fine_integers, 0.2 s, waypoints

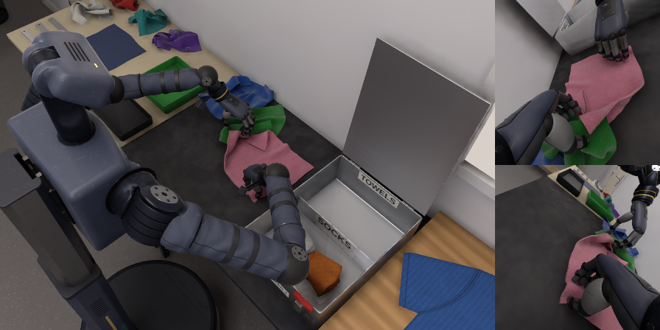R 458 -111 817, 0 0 -100, 22 97 0, 26, tips 15 24 124, 21 64 126, 4 66 125, -12 64 122, -27 69 109. L 576 96 858, 0 0 -100, -46 89 0, 44, tips 15 -17 125, 21 -76 125, 4 -76 125, -12 -75 122, -28 -78 109. Base. Camera -125 -738 2062, 41 46 -79, 73 -68 -1
45827,-11090,81691,3537,31188,43,2623,1469,2370,12443,2095,6402,12571,385,6585,12497,-1242,6382,12178,-2749,6857,10941,57596,9572,85782,7352,-30506,44,4391,1488,-1682,12460,2112,-7588,12534,401,-7558,12529,-1223,-7507,12186,-2803,-7788,10911,0,0,0

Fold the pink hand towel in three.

45863,-10897,81378,3551,31215,9,1701,1469,2870,12443,2095,5802,12571,385,6185,12497,-1242,5882,12178,-2749,6357,10941,57642,9531,85745,7350,-30499,39,4345,1487,-1783,12460,2121,-7593,12530,394,-7591,12526,-1213,-7654,12199,-2788,-7870,10900,3,0,-2
